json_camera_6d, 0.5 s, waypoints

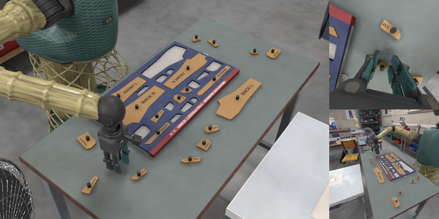R -150 167 1213, 0 71 70, -49 62 -62, 32. Base. Camera 996, -1 -71 -71
{"arm": {"position": [-0.150, 0.167, 1.213], "rotation": [0.872, 0.342, -0.350, -0.489, 0.615, -0.618], "gripper": 0.032}, "base": [0.000, 0.000, 0.000]}

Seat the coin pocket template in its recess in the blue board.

{"arm": {"position": [-0.150, 0.170, 1.216], "rotation": [0.872, 0.342, -0.350, -0.489, 0.615, -0.618], "gripper": 0.000}, "base": [0.000, 0.000, 0.001]}
